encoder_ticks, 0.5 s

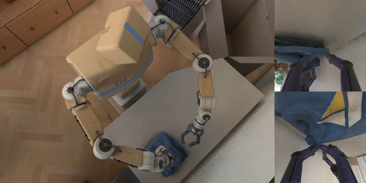R joints 97 14 -111 55 -36 25 -9, 599 -69 829, 26 56 -78, -91 42 0, 0, tips 0 -9 144, 0 7 144. L joints 89 11 -107 53 -28 19 -9, 601 22 800, 31 -64 -71, 90 44 0, 22, tips 0 19 146, 0 -19 147. Torso joints 390. Base. Camera 419 -196 1941, -22 17 -96, 65 76 -2
3153,2204,785,2678,1643,2329,1948,0,0,-9,144,0,7,144,3061,2170,832,2650,1725,2265,1942,22,0,19,146,0,-19,147,390,0,0,2048

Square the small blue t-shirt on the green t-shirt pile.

3153,2221,795,2691,1649,2330,1946,0,0,9,135,0,-18,129,3052,2155,829,2626,1731,2270,1938,22,0,19,145,0,-19,147,390,0,0,2048
